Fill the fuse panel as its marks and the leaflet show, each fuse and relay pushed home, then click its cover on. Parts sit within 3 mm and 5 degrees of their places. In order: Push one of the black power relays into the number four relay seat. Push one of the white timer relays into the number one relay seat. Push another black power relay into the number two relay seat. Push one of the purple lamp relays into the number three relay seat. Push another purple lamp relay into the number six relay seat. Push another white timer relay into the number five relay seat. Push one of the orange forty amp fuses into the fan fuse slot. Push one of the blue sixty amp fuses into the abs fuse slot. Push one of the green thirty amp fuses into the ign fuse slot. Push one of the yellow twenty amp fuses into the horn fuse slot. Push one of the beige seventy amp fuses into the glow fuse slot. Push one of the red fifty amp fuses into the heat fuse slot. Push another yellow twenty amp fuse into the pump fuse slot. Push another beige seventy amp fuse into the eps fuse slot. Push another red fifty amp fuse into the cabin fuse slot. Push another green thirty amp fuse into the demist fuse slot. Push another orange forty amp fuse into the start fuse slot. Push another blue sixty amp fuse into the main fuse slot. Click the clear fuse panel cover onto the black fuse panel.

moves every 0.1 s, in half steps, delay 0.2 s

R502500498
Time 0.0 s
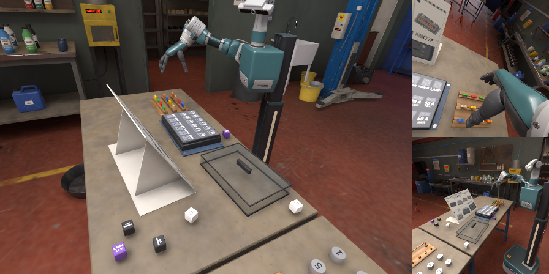C532 R461577527500600500401500485096t515488623i521606624m504606625r487607622l472604602e478543612

hold
Ri501500500r500489501l500498501
Ri502500500m501500500r500458494l502476507
Ri502500500m502500500r502437467l506446496
Rm502500500r503451448l507440468
Rr502479458l505463455
Rl501490466
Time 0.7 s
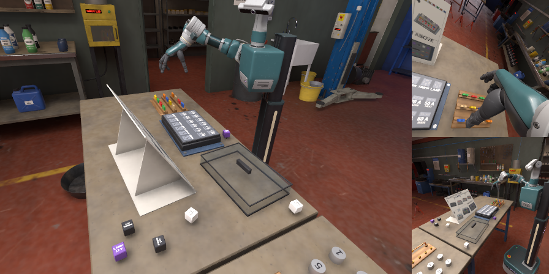C532 R461577527500600499401500485096t515488623i523605624m505606625r489549601l476560605e478543612

hold
Rr500500498l500502495
Rr500500498l500501497 B500502501
Rr500500498l501500498 B499507503
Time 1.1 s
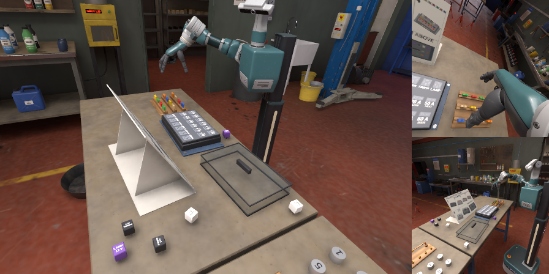C532 R461577527500600500401500485096t515488623i523606624m506606625r490539570l478538562e478543612

Rr500500498 B498515507
B496523511
R505498493 B495530515
Rr500501499 B493536518
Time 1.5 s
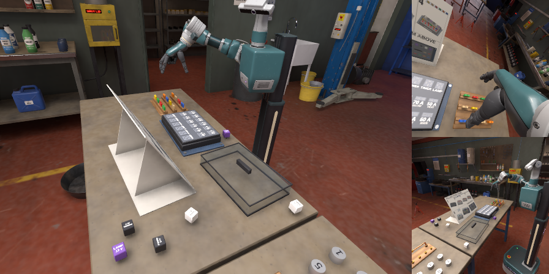C532 R462577522500600499401500484096t515488623i523606624m506606625r490539568l479539560e479543605

B492542520
B492548523
B491553525
B490558528
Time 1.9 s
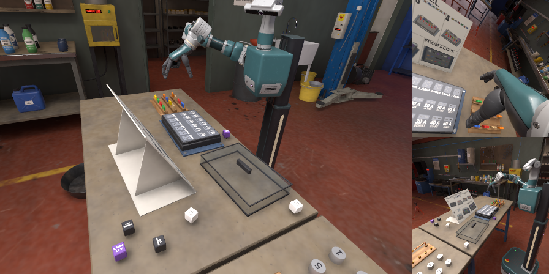C532 R470577499500600499402500479096t515488623i523606624m506606625r490540567l479539560e482543582

B489561530
B488564531
B487567532
B487568533
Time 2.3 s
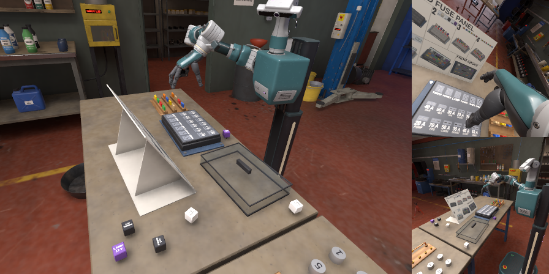C532 R487577461500600500405500469096t515488623i523606624m506606625r490540567l479539560e490543548

B488569534
R502500500 B488569533
B488568533
B487566532
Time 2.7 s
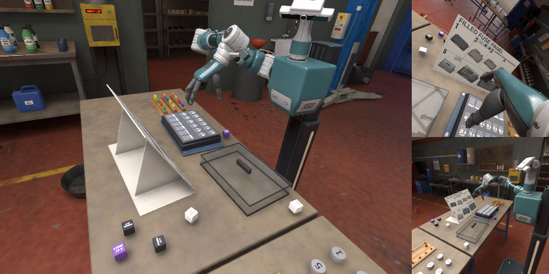C532 R505577428500600499408500461096t515488623i523606624m506606625r490540567l479539560e502543510

B488564531
B489561529
B490557528
B490552525
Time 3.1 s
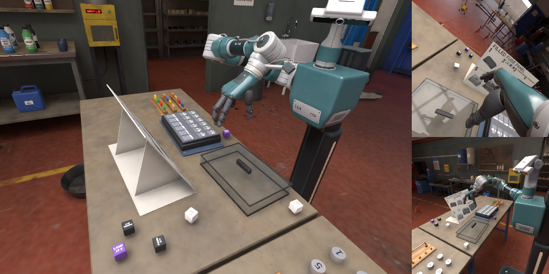C532 R528577394500600499412500452096t515488623i523606624m506606625r490540567l479539560e516543477

B492546523
B493541520
B494535517
B495529513
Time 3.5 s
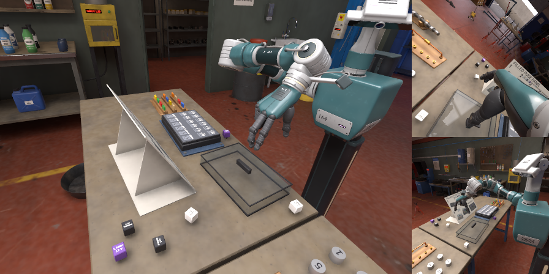C532 R548577369500600500416500446096t515488623i523606624m506606625r490540567l479539560e529543452

B497521510
B498514507
B499507504
B502506503
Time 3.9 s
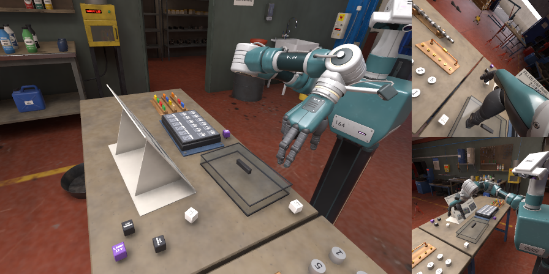C532 R559577357500600500418500443096t515488623i523606624m506606625r490540567l479539560e536543441

B507514508
B514528515
B519542523
B523551528
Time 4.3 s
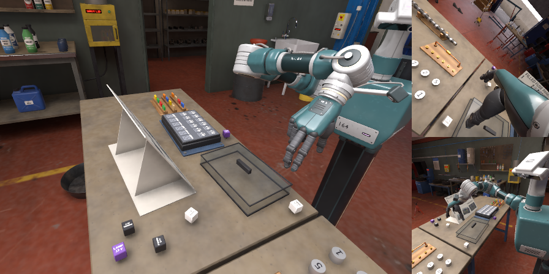C532 R561577353500600499419500441096t515488623i523606624m506606625r490540567l479539560e537543432

B524555530
B524554529
B523549527
B519541523
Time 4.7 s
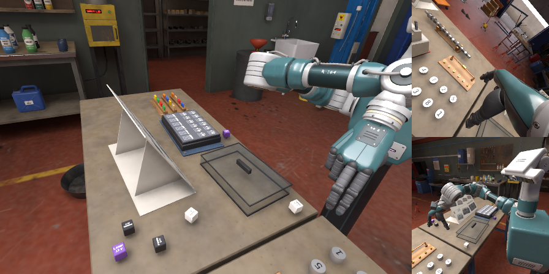C532 R574577319500600500424500434096t515488623i523606624m506606625r490540567l479539560e544543397

B514531517
B508518510
hold
hold
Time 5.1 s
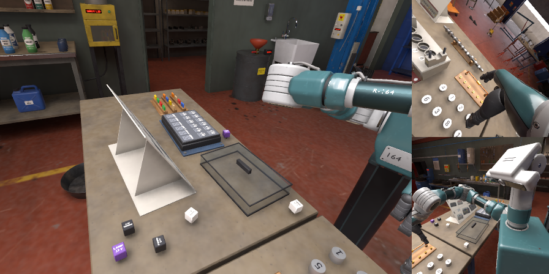C532 R586577297500600500429500430096t515488623i523606624m506606625r490540567l479539560e549543376

hold
hold
hold
hold
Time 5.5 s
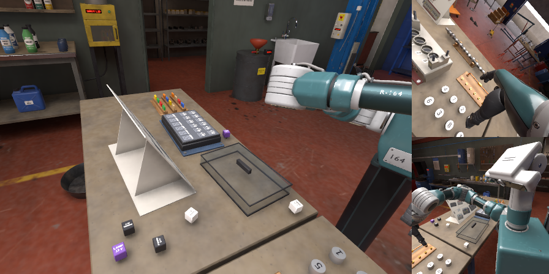C532 R585577298500600499429500430096t515488623i523606624m506606625r490540567l479539560e549543377

hold
hold
R489504506t500502500i500495501m500498500
R469508511502502502500t500507501i500490501m500493500
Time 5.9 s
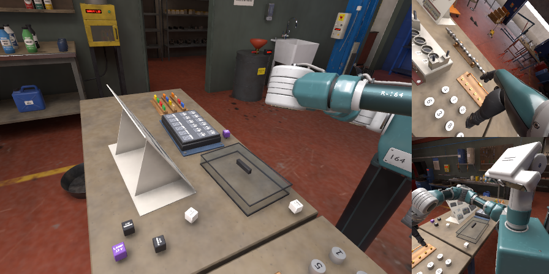C532 R585577297500600500429500430096t515488623i523606624m506606625r490540567l479539560e549543377

R446514518503504504500t500512501i500486501m500488500
R429520524503506504500t500514501i501488500m500488500
R413526529505506503500t500511500i501489500m500488500
R404526532507506505500t500510500i500489500m500488500
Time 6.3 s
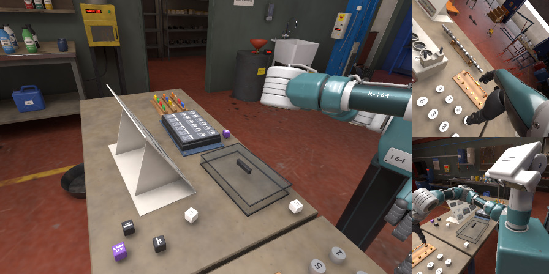C532 R576579300499600501427499431082t515498624i523592626m506597625r490540567l479539560e545547384

R402528532507506505500t500512500i500490500m500488500e481518561
R402526532505506505500t500505500i500495500m500494500
R402526534505506505500t500504500i500497500m500495500
R400528533505508505500t500503500m500496500
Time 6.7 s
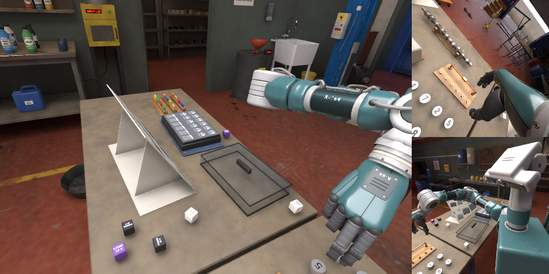C532 R555585307496600505424501435053t515512625i524579626m506582625r490540567l479539560e540551397

R400528533505508505500t500504500
R402528532505506507500t500507499i500496499m500497499r500500499l500500499e494516545
R402528532505506505500t500501500i500500499m501500500e497510537
R400526533505506505500i500501500
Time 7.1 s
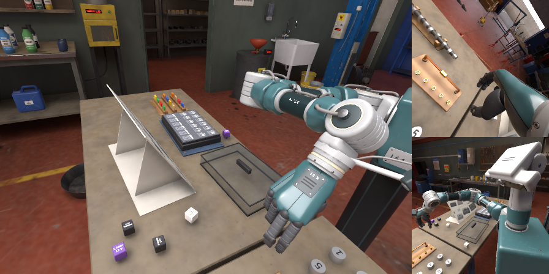C532 R532592315493599509421500439046t515516624i524577626m506577625r490540567l479539560e538556408

R400526533505506505500m500501500
R400526533505508505500l500500501
R402528532507508505500
R402528532507506505500
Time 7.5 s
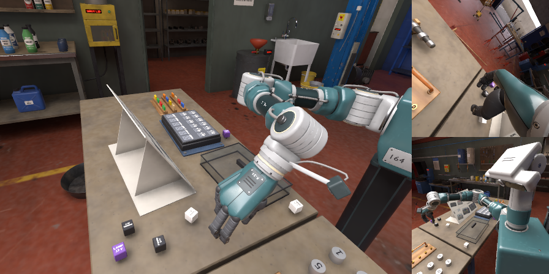C532 R509598322490599514418500442046t515517624i524577625m507577625r490540566l479539559e538559413

R400526533505506505500e501510504
R400526533505506505500e499508494
R400524533505506507500e498512484
R400526533505508507500e499510476
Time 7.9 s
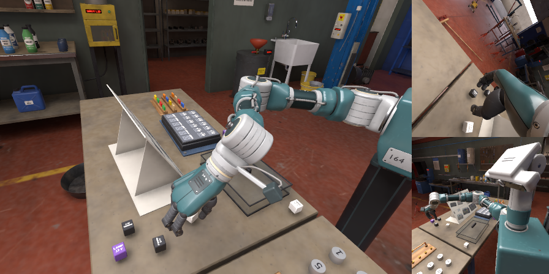C532 R487604330489597519415501447046t515516624i524577625m506577625r490540566l479539560e538562413

R402528532505508505500
R403528530505506505500
R415534526505504505500
R430540520505504503500
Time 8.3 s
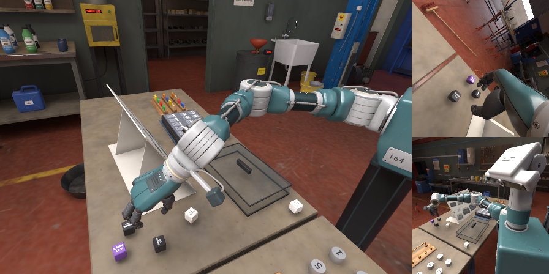C532 R464610338487596524413501451046t515516624i524577625m506577625r490540566l479539560e538565407

R459540512503504504500
R484534504
R498518500
R504504499
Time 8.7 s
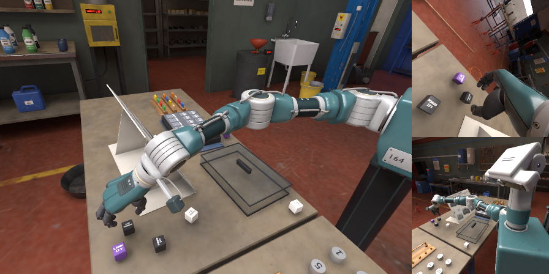C532 R451620342486595528411501454046t515516624i524577625m506577625r490540566l479539560e538569399

hold
hold
hold
hold
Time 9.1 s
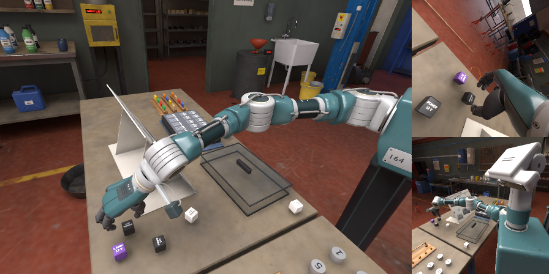C532 R451621342486595527411500454046t515516624i524577625m506577625r490540566l479539560e538570399

hold
R508496501
hold
R504496501
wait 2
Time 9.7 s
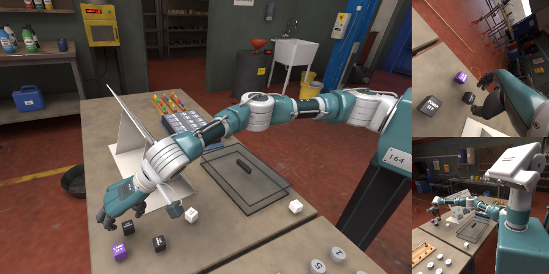C532 R451620342486595527411500454046t515516624i524577625m506577625r490540566l479539560e538570399

R503516506t500505500i500495500m500496500
R501536510
R501544508t500505500i500495500m500496500
R502536502t500504500i500495500m500496500
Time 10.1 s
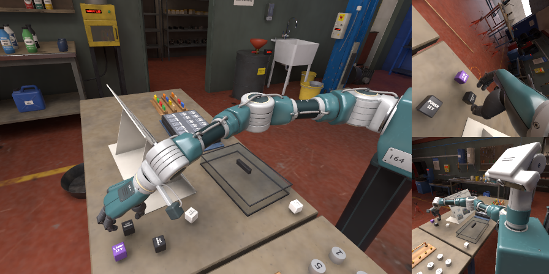C532 R451625343486595528411500454039t515520625i524573625m506574625r490540566l479539560e538572400

R506520499t500504500i500495500m500496500
Rt500504500i500495500m500496500
R504498501t500505500i500495500m500496500
Rt500505500i500495500m500496500
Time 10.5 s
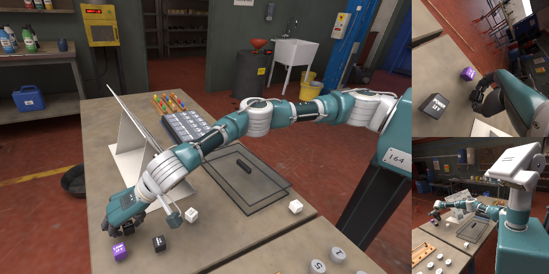C532 R451630343486595527411500454029t515524625i524567625m506570625r490540566l479539560e539574399

Rt500500499i500499500m500496501
Rt500500499m500496500
Rt500506499i499497499m500499499l500500499
R504496501t501513498i499494499m500498499r500500498l501501498
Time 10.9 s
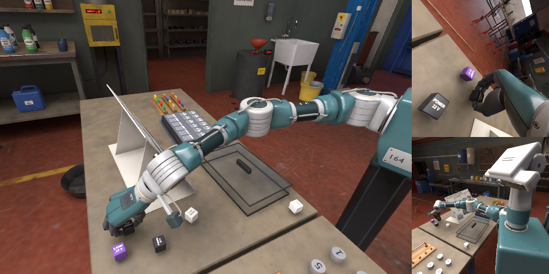C532 R450630343486595527411500454026t515524624i524566626m506565626r490540566l479539560e539574399

R504482501t501518496i499492498m500496498r500500497l501500497
R504462501i499491498m500494498r500500497l501501497
R504436499i499490497m500493497r500500497e500470498
R508416501r500500497l501500498e499462504
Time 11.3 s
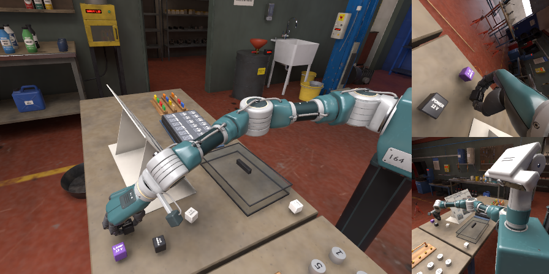C532 R450626343486595527411500454023t515528624i524565626m506566625r490540563l479539557e538573400

R530408500500506500500t502515496r500500497l500500498e498458516
R555414502500514500500e498458531
R581434504500522500500r500501497l500500498
R600456506502526500500
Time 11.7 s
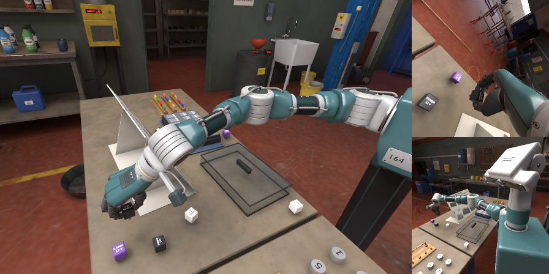C532 R456608343487595528409499458023t514527624i524565626m507566625r490540560l479540554e538563405

R607466513502528500500r500501498l500501498
R606466523500528498500
R595466545500526498500
R580466567502522498500t503515496r499501499l500501499e507488562
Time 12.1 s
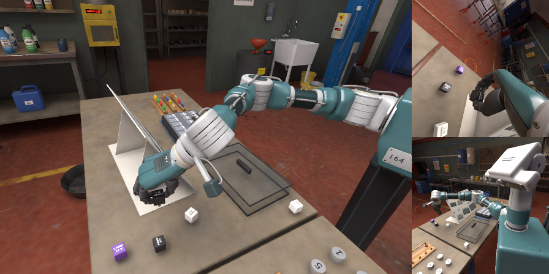C532 R478600346492595529403499477023t514527624i524565626m507566625r490541557l478541552e538559415

R563468586502516498500e511492573
R548470596502510498500e516500583
R535474604502508498500m499494498r500502499e523504592
R526476607e530508595
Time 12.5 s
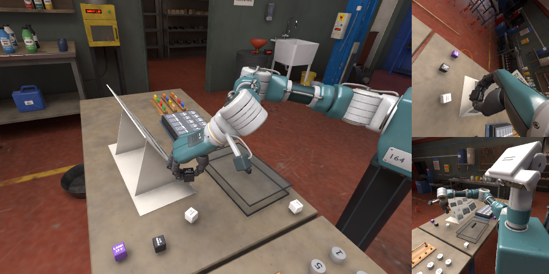C532 R492593363496595530401499489023t515527624i524565626m507566625r490542556l478542551e541558432

R520478610502504498500
R514480609502508498500
R506486610500512500500
R500492611500516500500
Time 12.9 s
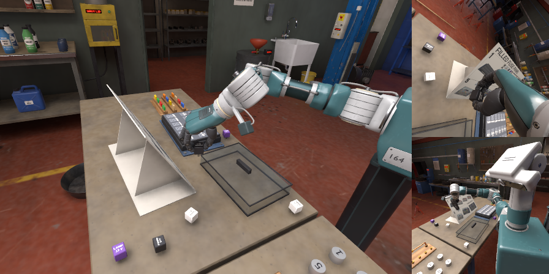C532 R496589387498595531400500493023t515527624i524565626m506566625r490543556l478542551e548560451

R492498610502520500500
R485504609502526500500
R477512606500532500500
R472516601500536500500
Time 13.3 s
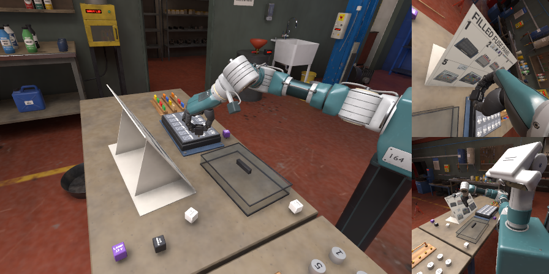C532 R494589411502595531400500508023t515527624i524565626m506566625r490543556l478542551e556565464

R469520591502538500500
R466524586502538500500
R463524582502538502500
R465524582500540502500
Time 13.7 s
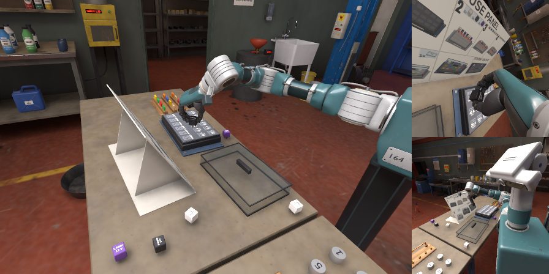C532 R487593432512595529406501535023t515527624i524565626m506566625r490543556l478542551e560567469

R465524582500540502500
R465524582500538502500
R465524582502538502500
R465524582502538502500
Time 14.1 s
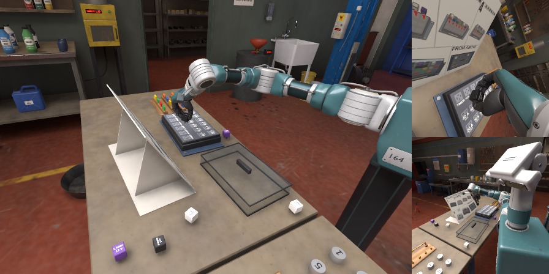C532 R479599450519595524421501561023t515527624i524565626m506566625r490543556l478542551e559567468

R465524582500538502500
R467524582500538502500
R468528575502534502500
R473532563502528502500
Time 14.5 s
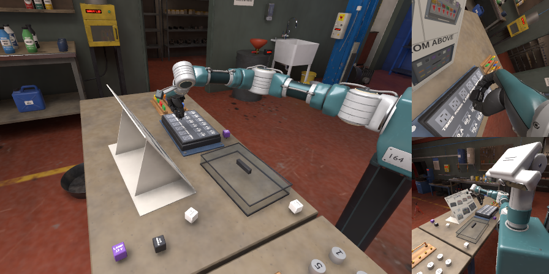C532 R471605468526595517442501581023t515527624i524565626m506566625r490543556l478542551e555566462

R484532541502520502500
R495528519500510502500
R501516506
hold
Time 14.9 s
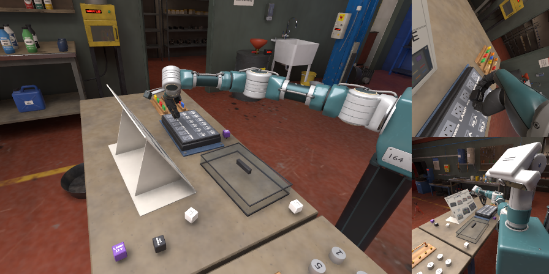C532 R467612477528595513456501590023t515527624i524565626m506566625r490543556l478542551e549567455

hold
R504498497e496488488
hold
hold
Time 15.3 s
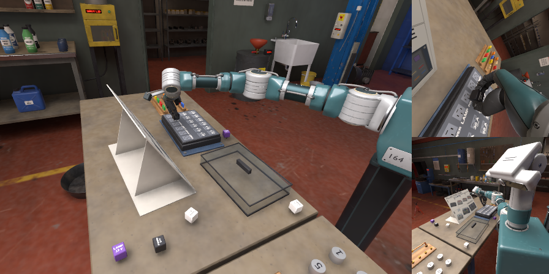C532 R467613478528595514455500589023t515527624i524565626m506566625r490543556l478542551e549566455

Rt501515496
R506500499
R506508499500502502500
R504514501
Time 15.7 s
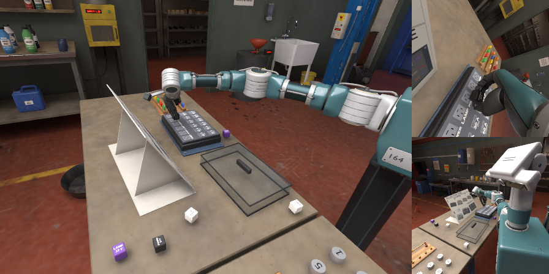C532 R467613478528595514455500589023t515527624i524565626m506566625r490543556l478542551e550565455

R504516501500502502500
R506516499500502502500
R506512499500502502500
R504508499
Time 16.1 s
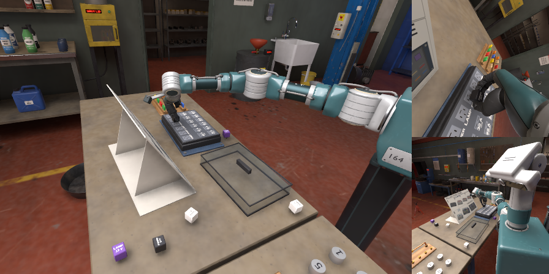C532 R467618478526596513457499590023t515527624i524565626m506566625r490543556l478542551e550566455

R504506499
R504506499
hold
R504504499
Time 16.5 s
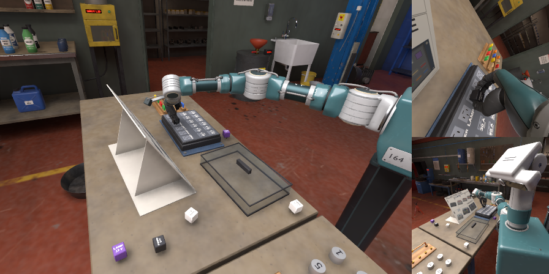C532 R467619478526596513457499590023t514527624i524565625m506566625r490543556l478542551e549567455

hold
hold
R506508501t503519495i498489497m500492497
R506514501t504529490i497484495m500487495r500499501
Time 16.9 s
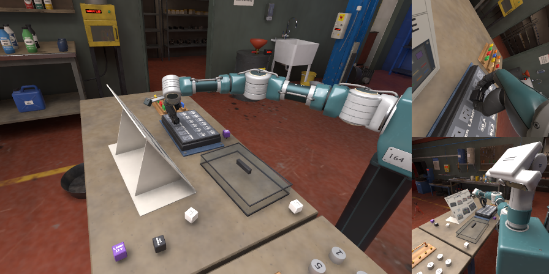C532 R467619478526596513457499590023t514527624i524565625m506566625r490543556l478542551e549567454

R506522501t505534487i497482494m499485494
R506528501
R504526501r500501499
Rt505534486
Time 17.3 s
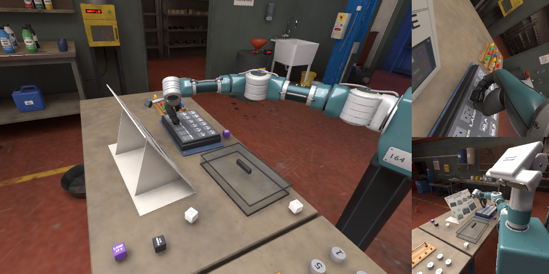C532 R467621478526596514457499590022t514528624i523564625m506565624r490542557l478542551e549568454

R506516501
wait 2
R506508501t503518495i499491498m500492498
R506502501t501500500i500499500m500499500
R506502501t500499500i500501500m500501500
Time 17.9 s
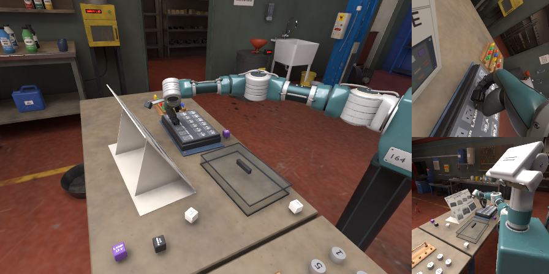C532 R467621478526596513457499590022t513528624i523565626m505566625r490543556l478542551e549568453

Rt500499500i500502500m500501500
Rt500499500i500502500m500502500
R506494499t500499500i500503500m500503500
R506480499t501492500i500508500m500509500r500498503l500499503
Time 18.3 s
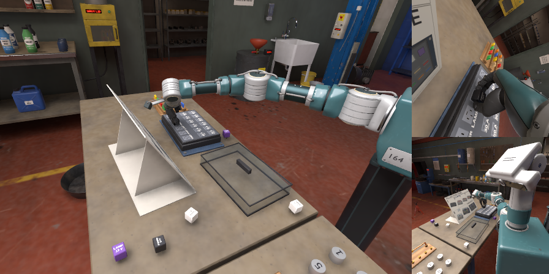C532 R467622478526596513457499590027t513525624i523567626m505568625r490543556l478542551e549568454

R508466497500498500500t501491500i500509500m500509501r500499503
R518458481498490502500t501493500r500498506l501498506
R531456461498480502500t501497500i501503500m501502500r500499504
R546470443496472503500l500500503
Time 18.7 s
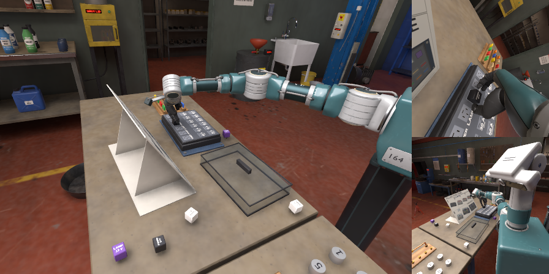C532 R468616476525596514454499589044t514517625i523576626m505577626r490542560l478540555e552567458

R553488432497466505500r500500502l500500502
R554498427497462505500r500500502
R556502425494462503500r500500502
R556502425494462501500r500500502l501500501
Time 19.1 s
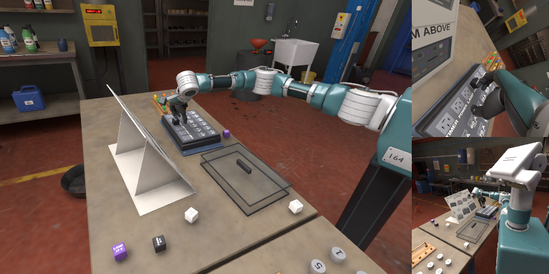C532 R479612461517597518432498573046t515516625i524577626m506577625r490541564l478539559e562568471

R556502425494464501500e534512525
R556502425494464501500r500499501
R554502427494462501500
R554502427494462501500
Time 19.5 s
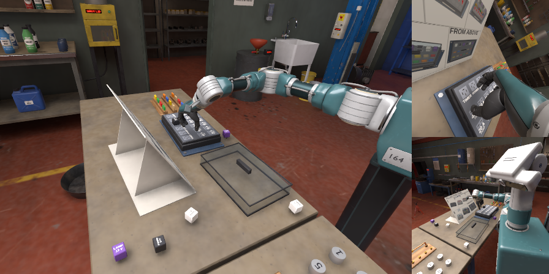C532 R490612445509598519414498552046t515516625i524577626m506577625r490540566l479539559e569570477

R554502427494462501500
R554502427494462499500
R554502427492462499500e515512508
R554502427492464499500
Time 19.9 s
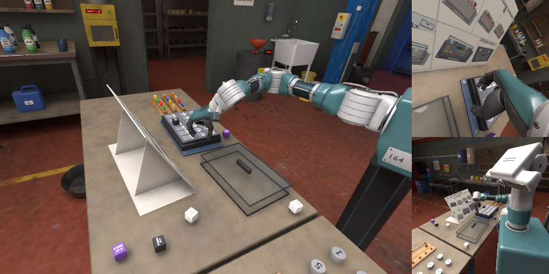C532 R499613431504598517404499529046t515516625i524577626m506577625r490540566l479539559e574570481

R552500428492464501500
R548502426494462499500
R542502425494462499500
R530502425494462499500
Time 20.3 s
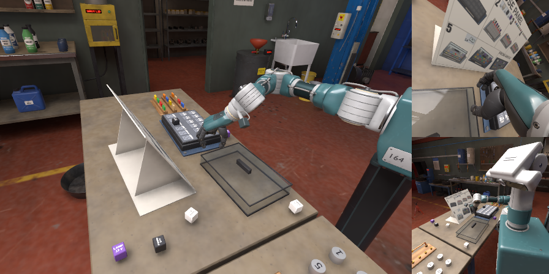C532 R510613415499599513400499501046t515516625i524577626m506577625r490540566l479539559e575572482

R521500422494464499500
R509500420493464497500
R496500416493462497500
R481500414494462499500
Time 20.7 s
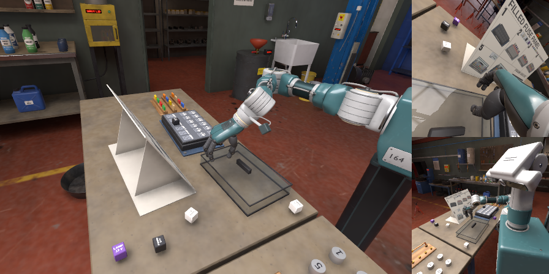C532 R514614398497600509404500473046t515516625i524577626m506577625r490540566l479539559e570570478

R471500413494464499500
R459502411493464497500
R449502410495464497500
R442502409495464497500
